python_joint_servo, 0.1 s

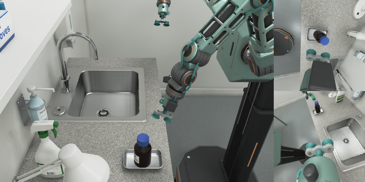R joints 142 56 60 124 34 -35 99, 442 -142 380, 11 70 -71, 99 -13 2, 40. L joints 158 17 -14 125 11 -6 63, 483 417 232, 35 15 -92, 94 -7 35, 40. Torso joints 791. Camera 584 1135 861, -1 -82 -58, -100 1 1
right.servo_j([2.478, 0.976, 1.050, 2.162, 0.594, -0.608, 1.725])
right.gripper.move(0.040)
left.servo_j([2.752, 0.302, -0.239, 2.181, 0.185, -0.102, 1.097])
left.gripper.move(0.040)
torso.move(0.791)

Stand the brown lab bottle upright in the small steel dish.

finish()
